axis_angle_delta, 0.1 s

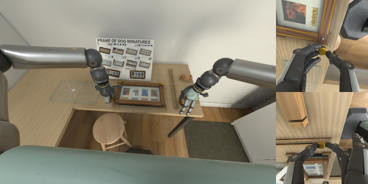R 492 -257 50, -1 25 -97, -100 -5 -1, 21, tips 0 -21 144, 23 84 142, 0 18 146, -23 82 143. L 474 212 69, 3 0 -100, -99 -11 -3, 18, tips 0 19 145, 23 -10 146, 0 -17 146, -23 -9 146. Base. Head 4 54. Camera 128 5 647, 58 4 -82, 7 -100 0

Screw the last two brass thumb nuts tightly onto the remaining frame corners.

right position: -0.3 -0.5 0.0; rotation: -0.99 -0.03 0.12 13.4; gripper: 0.5; thumb: 0.0 0.8 -0.2; index: 0.0 -0.3 0.1; middle: 0.0 -1.3 -0.5; ring: 0.0 -0.3 0.2
left position: 0.0 0.0 0.0; rotation: -0.99 -0.10 -0.06 0.1; gripper: 0.3; thumb: 0.0 -0.5 -0.1; index: 0.0 0.2 -0.1; middle: 0.0 0.7 -0.3; ring: 0.0 0.0 0.0
base: 0.0 0.0 0.0
head: -0.1 -0.1
